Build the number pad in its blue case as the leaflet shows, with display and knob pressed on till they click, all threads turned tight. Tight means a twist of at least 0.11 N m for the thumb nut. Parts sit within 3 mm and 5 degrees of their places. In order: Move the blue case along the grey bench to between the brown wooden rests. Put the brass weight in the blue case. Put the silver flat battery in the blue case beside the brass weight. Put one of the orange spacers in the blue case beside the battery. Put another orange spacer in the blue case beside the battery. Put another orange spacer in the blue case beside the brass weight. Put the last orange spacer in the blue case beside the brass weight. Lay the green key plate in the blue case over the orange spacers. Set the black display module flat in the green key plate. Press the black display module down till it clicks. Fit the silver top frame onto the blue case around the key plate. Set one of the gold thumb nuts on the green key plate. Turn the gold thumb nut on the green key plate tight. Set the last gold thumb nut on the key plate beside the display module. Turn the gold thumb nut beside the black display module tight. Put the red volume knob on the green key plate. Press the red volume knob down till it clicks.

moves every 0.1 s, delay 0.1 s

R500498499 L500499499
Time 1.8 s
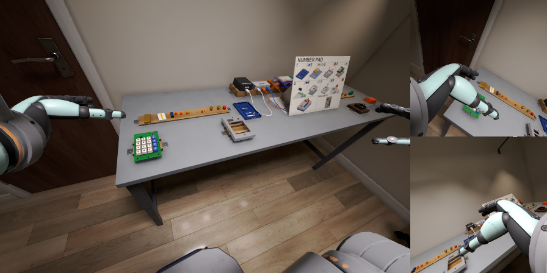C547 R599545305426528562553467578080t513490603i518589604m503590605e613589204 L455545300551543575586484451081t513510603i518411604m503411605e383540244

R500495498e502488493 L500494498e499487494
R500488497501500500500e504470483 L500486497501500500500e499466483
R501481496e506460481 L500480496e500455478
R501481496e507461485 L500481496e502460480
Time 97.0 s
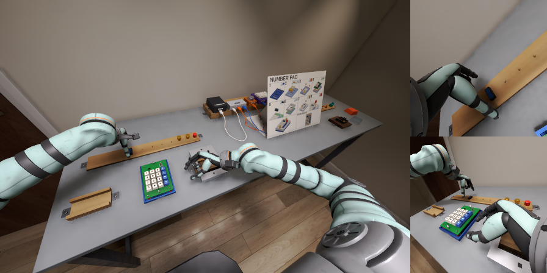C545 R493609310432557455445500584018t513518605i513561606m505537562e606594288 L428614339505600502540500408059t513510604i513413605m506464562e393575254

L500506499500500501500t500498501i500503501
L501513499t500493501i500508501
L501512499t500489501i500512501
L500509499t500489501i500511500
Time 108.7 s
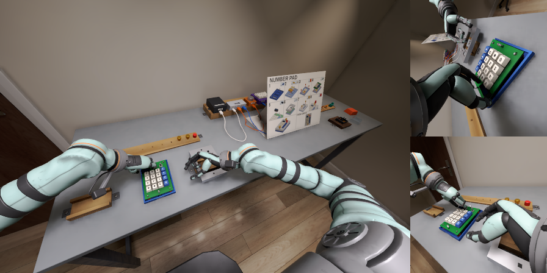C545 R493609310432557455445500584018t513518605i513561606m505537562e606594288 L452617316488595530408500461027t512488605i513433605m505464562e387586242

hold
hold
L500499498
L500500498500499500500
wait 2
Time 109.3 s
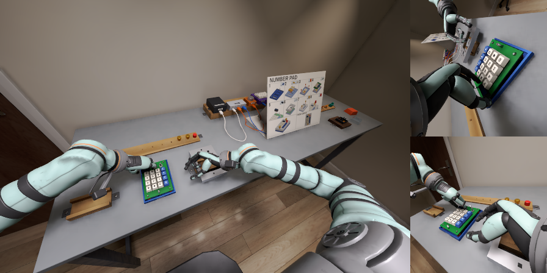C545 R493609310432557455445500584018t513518605i513561606m505537562e606594288 L452617315487595530408500461027t512488605i513433605m505464562e387586242

hold
Lt500494500i500505500
Lt500489500i500511500
Lt501495500i501504500
Li500501500
Lt500499500i500501500
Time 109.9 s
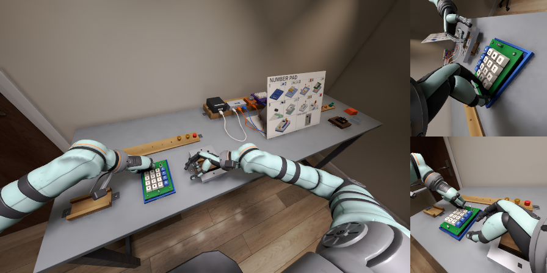C545 R493609310432557455445500584018t513518605i513561606m505537562e606594288 L452617315487595530408500461017t512481605i513440605m505464562e387586242

Lt500494499i500506499m500500499
Lt501491498i501509498m500500497
Lt500498500i500501500m500499500
Lt500495499i500504499
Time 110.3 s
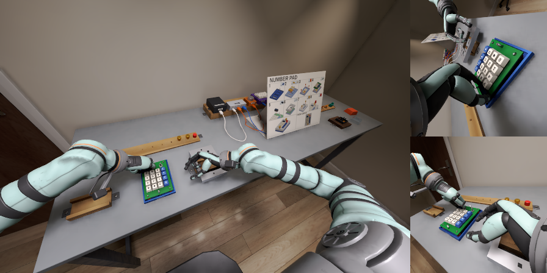C545 R493609310432557455445500584018t513518605i513561606m505537562e606594288 L452617315487595530408500461015t513480604i513441605m505464560e387586242

Lt501492499i501507499m500500498
L500496499
L500491499
L500489500498500499500t500492498i500508498m500500497
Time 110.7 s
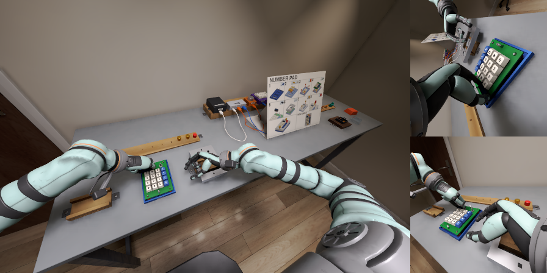C545 R493609310432557455445500584018t513518605i513561606m505537562e606594288 L452616315487595530408500461014t513479605i513441605m506464559e387585242

L500489502494500497500
L500492504487500495500i501508498m500500497
L501496506480500492500
L502497507477500491500
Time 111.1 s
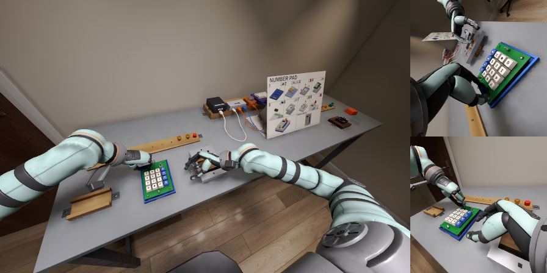C545 R493609310432557455445500584018t513518605i513561606m505537562e606594288 L452613317493599515408500461014t513480604i513441605m506464556e389580248

L502497507478500491500m500500498
L501499505484499493500
L501502502491499496500
L500503499
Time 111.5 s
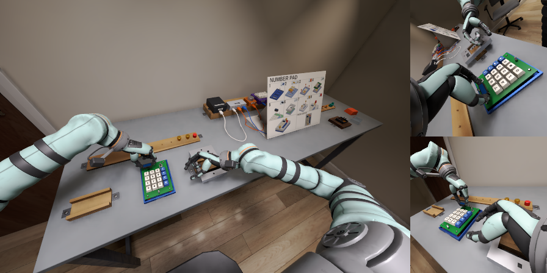C545 R493609310432557455445500584018t513518605i513561606m505537562e606594288 L453613319505599487408499460014t513480604i513441605m506464554e394577254

L500503498m500499499
L499501498500500500500
L499500499
hold
